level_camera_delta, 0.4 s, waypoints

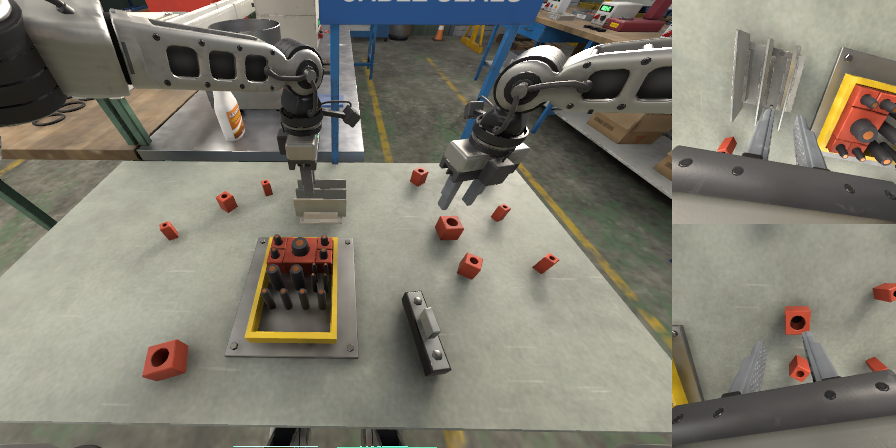R 232 308 332, -2 100 5, 97 1 24, 43. L -56 314 388, 0 100 0, -1 0 -100, 24. Base. Head 0 49. Camera 420, 0 75 66, 100 0 0

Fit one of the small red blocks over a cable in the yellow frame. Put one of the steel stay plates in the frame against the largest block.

R647522551496480498500 L500500500 B500500500
